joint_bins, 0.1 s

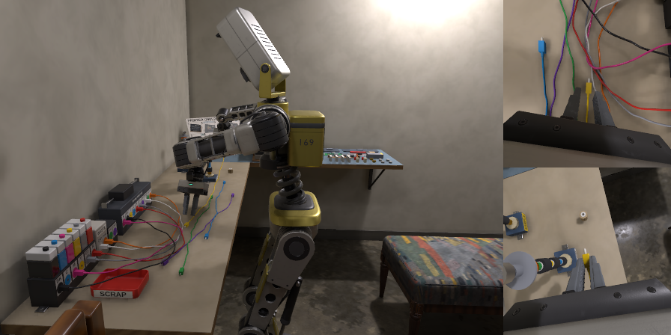R joints 85 101 -96 91 -114 76 -95, 284 -678 181, 0 -42 -91, -100 1 0, 11. L joints 71 -21 -107 63 -109 98 -16, 355 -90 53, 11 41 -91, 96 -27 0, 24. Torso joints 449. Base. Camera 44 1190 579, 5 -96 -26, -100 -6 1

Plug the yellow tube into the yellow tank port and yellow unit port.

129 128 126 128 128 126 128 0 125 128 129 127 125 129 127 55 130 128 128 128
